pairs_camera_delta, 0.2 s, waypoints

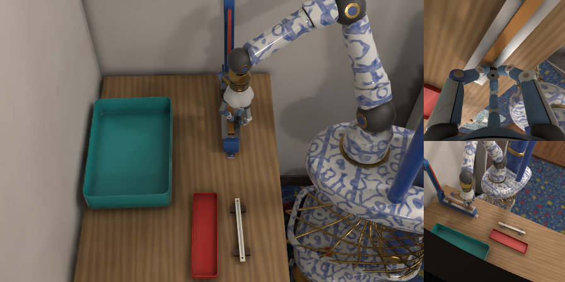R 82 -76 1746, 1 60 80, 99 -11 7, 20, tips 0 -18 147, 12 8 146, -18 9 147. Camera 1448, -2 -60 -80

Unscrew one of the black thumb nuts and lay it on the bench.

position x=+0 y=+1 z=-1 rotation rx=-0.5 ry=+4.1 rz=+5.1 grip=+2 thumb thumb_x=+0 thumb_y=-1 thumb_z=+0 index index_x=+0 index_y=+1 index_z=+0 middle middle_x=-2 middle_y=+1 middle_z=+0
